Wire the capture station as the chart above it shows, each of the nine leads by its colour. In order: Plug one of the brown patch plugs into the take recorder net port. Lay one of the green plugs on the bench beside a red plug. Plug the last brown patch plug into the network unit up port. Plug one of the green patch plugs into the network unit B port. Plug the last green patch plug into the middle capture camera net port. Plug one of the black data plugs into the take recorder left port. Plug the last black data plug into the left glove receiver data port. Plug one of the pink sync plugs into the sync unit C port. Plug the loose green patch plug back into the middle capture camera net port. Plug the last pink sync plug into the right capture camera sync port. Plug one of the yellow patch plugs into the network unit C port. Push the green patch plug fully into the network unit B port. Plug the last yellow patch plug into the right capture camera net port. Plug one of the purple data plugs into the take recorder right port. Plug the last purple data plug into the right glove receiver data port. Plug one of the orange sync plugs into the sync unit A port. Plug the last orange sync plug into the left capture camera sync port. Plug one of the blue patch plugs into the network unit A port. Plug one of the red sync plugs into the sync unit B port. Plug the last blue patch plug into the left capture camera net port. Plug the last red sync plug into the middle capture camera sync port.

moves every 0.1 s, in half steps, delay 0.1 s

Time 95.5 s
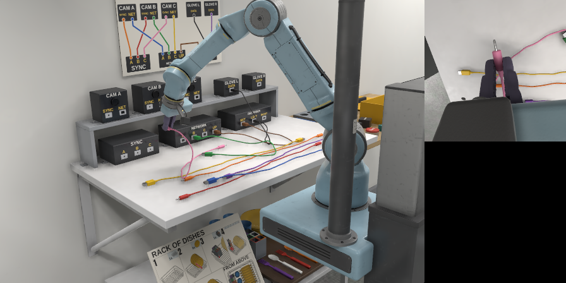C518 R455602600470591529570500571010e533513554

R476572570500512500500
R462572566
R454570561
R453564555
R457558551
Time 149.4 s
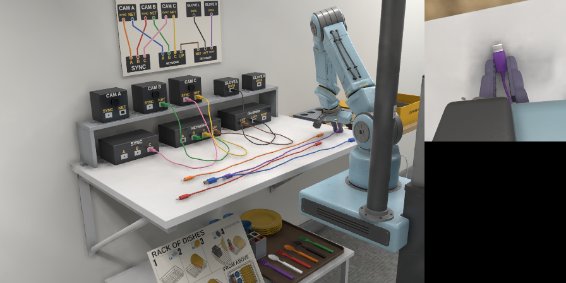C518 R625637691531591528568500427015e594524631

hold
R500498500
R498484500500496500500
R496466502500488500500
R494452502500478500500
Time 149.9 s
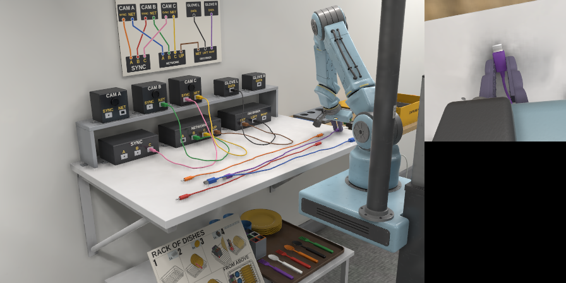C518 R624634691530591529570500429014e595523630

R490446505500470500500
R488442505500466502500
R486438507500462502500
R483442509500462500500
R477448509500462500500
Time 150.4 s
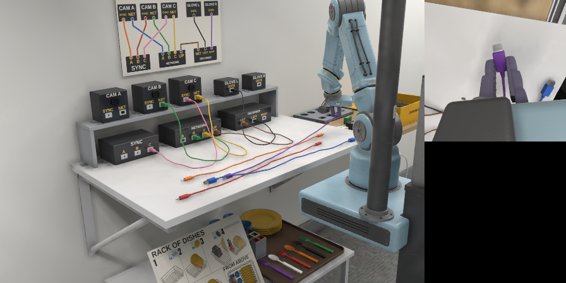C518 R621618692520591537588500453014e607513619

R467458514500462500500
R459466516500462502500
R447480519500462502500e532500502
R441486524500460502500
R437492524500462500500
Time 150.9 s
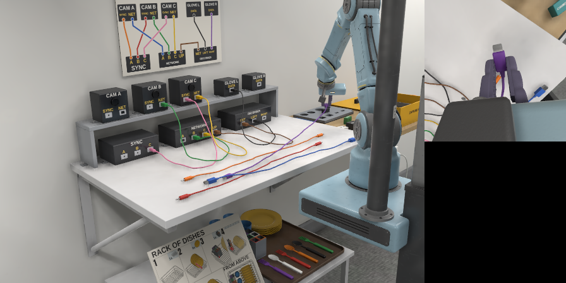C518 R610609697505591542599500488014e617509614

R437494524500462500500
R437496522500462500500
R439496522500462502500
R435496522500462502500
R435496524500462502500
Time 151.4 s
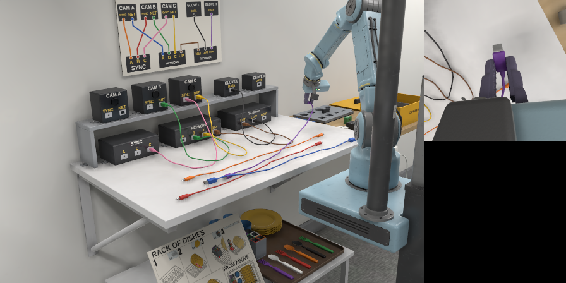C518 R592607703490591541597500525014e621513620

R435500522500462500500
R435504524500462500500
R430518532500464500500
R426536542500468502500
R429560550500476502500
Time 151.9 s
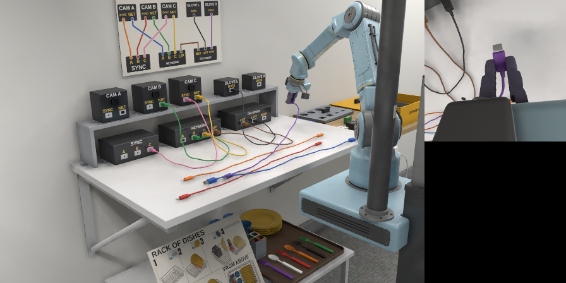C518 R574610711476591535582500557014e623521631

R443572551502488500500
R453574549502496500500
R459570547e469570552
R470552538
R478532527
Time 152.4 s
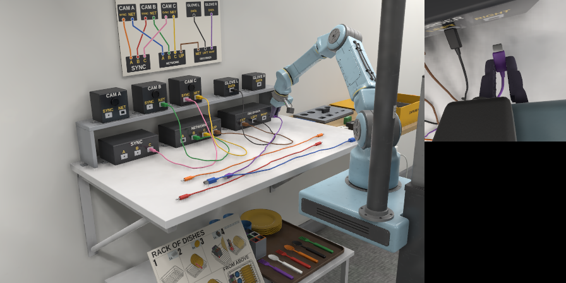C518 R560628724473591532577500564014e615540649

R489512515
R496506506
hold
hold
hold
R498498502
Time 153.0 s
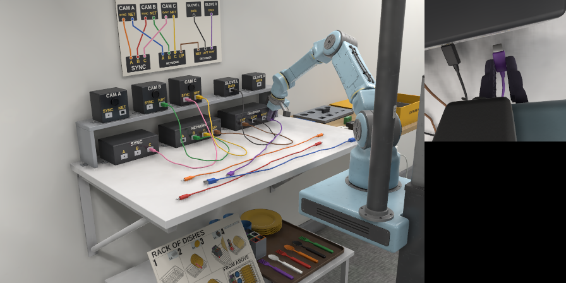C518 R558631727473591533577500564014e612546652

R494500504
R492500506
R494500506
R494500506
R492500506
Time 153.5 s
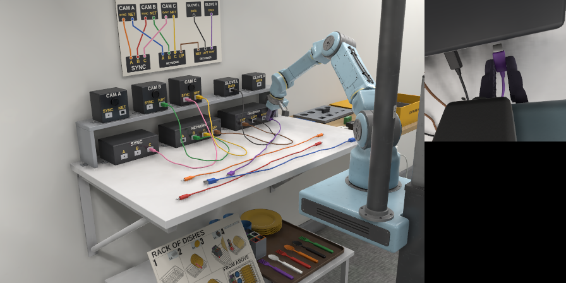C518 R556631729473591533577500564014e611547653

R492500508
R494500508
R492500508
R490500509
R491500511
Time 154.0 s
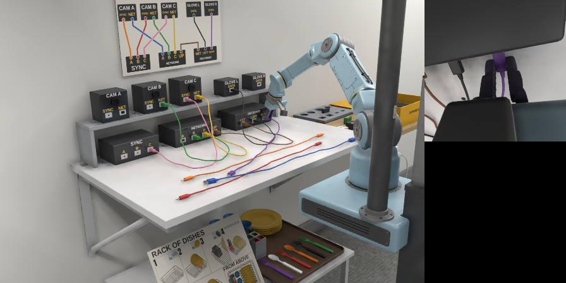C518 R555631730474591532577500563014e610548654

R489500513
R487500515
R489500515
R491500511
hold
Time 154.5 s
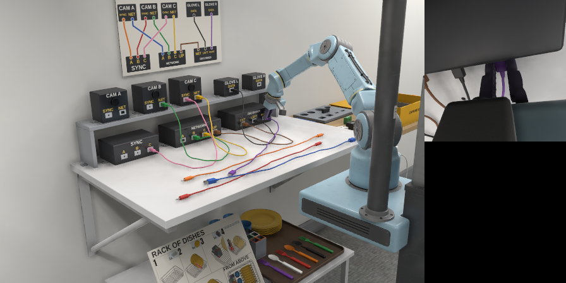C518 R554631731474591532577500563014e608550654

hold
R494500506
R496500504502498502510
R498500502502498502507
hold
hold
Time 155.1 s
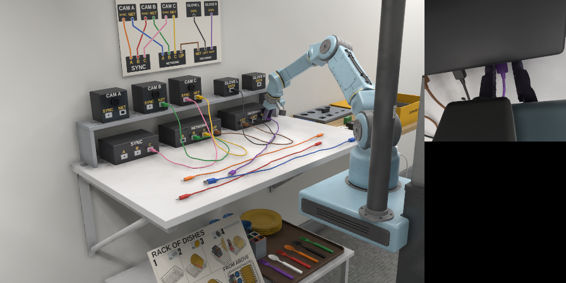C518 R554631732473591532577500564022e609550654

R500498500
R502482496
R505464488500496500500
R516446469500486500500
R525442450500476500500
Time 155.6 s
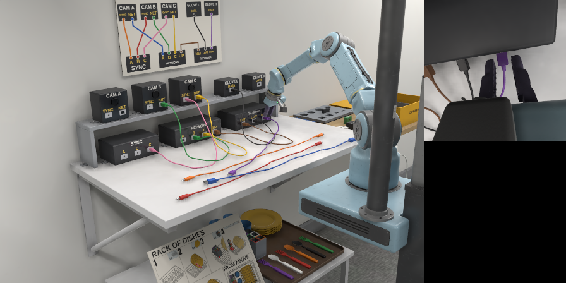C518 R555626730472591532575500566022e610547653

R518450429500468500500
R501466414500464500500
R482484405498462500500
R470494398498462500500
R464502398500464500500
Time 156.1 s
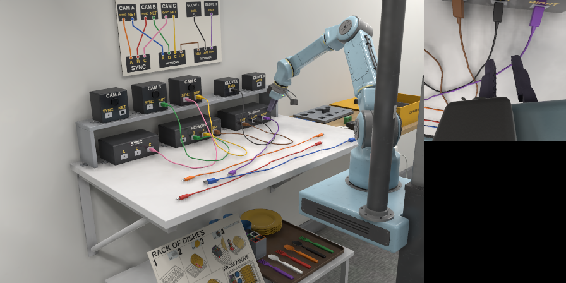C518 R555616708464591522551500586022e622533644

R462502394500464500500
R466502396498466500500e511484485
R464504394498464500500
R464502396498464500500
R464502396500464500500
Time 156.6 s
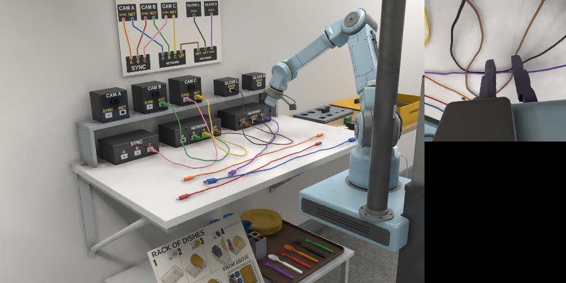C518 R544617679459591509519500598022e624527638

R466502398500464500500
R466502394498464500500
R466502398498464502500
R466502398498464502500
R466500398500466500500
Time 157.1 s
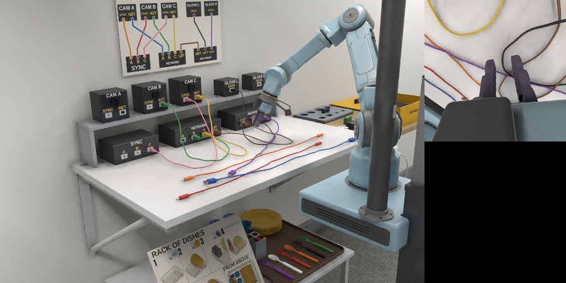C518 R534617650458591494485500599022e620524635

R466502398500466500500
R466502396500464500500
R468502400500464500500
R468500398500466500500
R468502398498466500500e452510501
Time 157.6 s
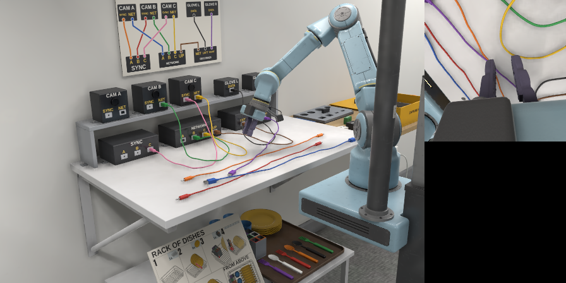C518 R525618622463591481453499588022e610523633

R466502398498464500500e446512501
R466502398500464500500e440512496
R468502398500464500500e435512492
R470508404500466500500e431516492
R473526419500468500500e428524496
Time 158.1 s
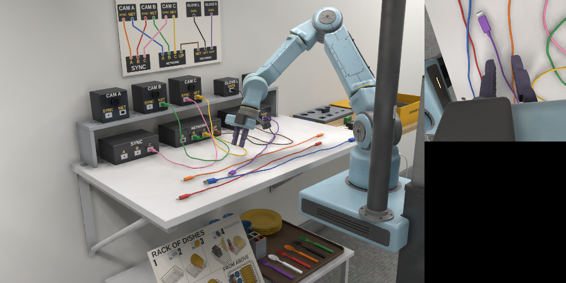C518 R515618594471591469426500568022e594525632

R480544437498472500500e430532500
R490546467498482500500e450530503
R497538486500490500500e470524506
R502520498500496500500e488512505
hold
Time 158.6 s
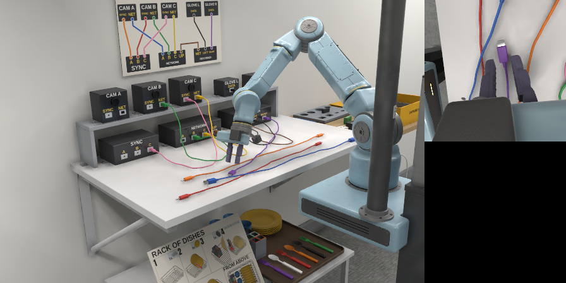C518 R511629582478591464415500553022e579532632

R500500500
hold
R500502500
R498512500
R496522500
R496526500
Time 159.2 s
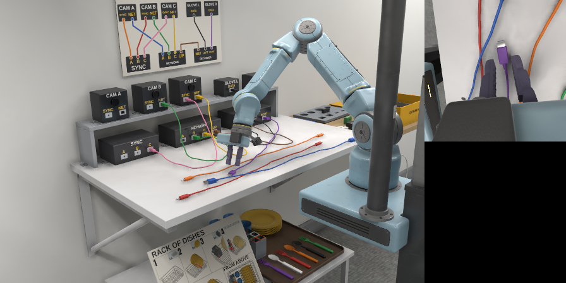C518 R511631582478591464415500552022e578533632

R498524498
R500522500
R500516500
R500508500
hold
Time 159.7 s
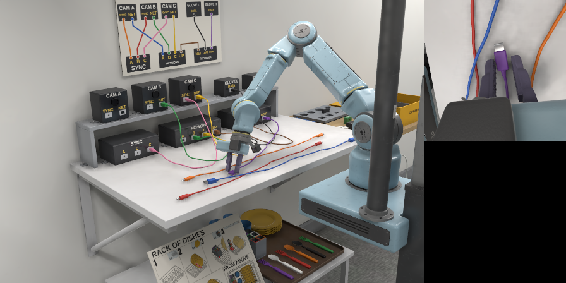C518 R511636582478591464415500552022e574536632

hold
R500500500500500500478
hold
hold
hold
hold
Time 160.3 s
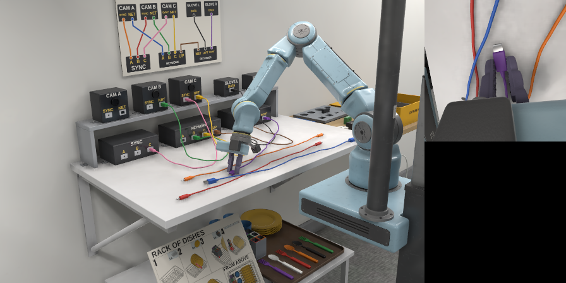C518 R511636582478591464415500552015e574536632

hold
R502498500
R502482504500504500500
R505460512500508500500
R509436523502518500500
